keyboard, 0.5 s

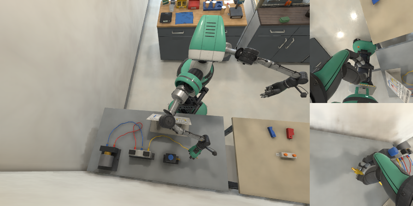R 181 1289 112, 2 100 -3, -76 0 -64, 11, tips 15 32 125, 24 58 125, 7 58 126, -10 41 57, -21 41 52. L 676 1007 497, -91 41 -11, -38 -90 -20, 29, tips 15 -25 125, 24 -69 126, 7 -69 126, -10 -40 66, -21 -39 59. Base. Camera 1355, -10 90 42, 99 11 0

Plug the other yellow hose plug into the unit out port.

R> r5 w1 x11 middle 0 -2 -1 ring 0 2 -1 L> x1
